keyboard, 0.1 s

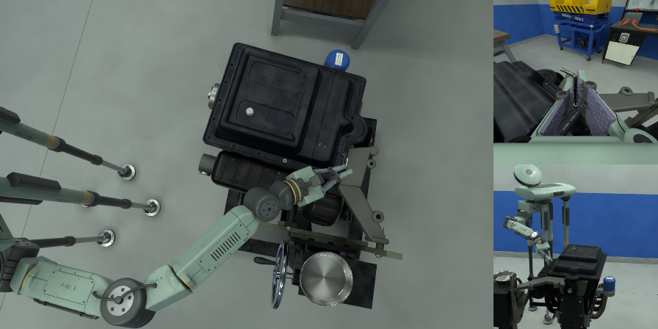R 248 862 128, 87 32 36, 38 0 -92, 4. Camera 1885, 0 99 17, 100 0 0

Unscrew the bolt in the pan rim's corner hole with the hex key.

> w1 e3 x4
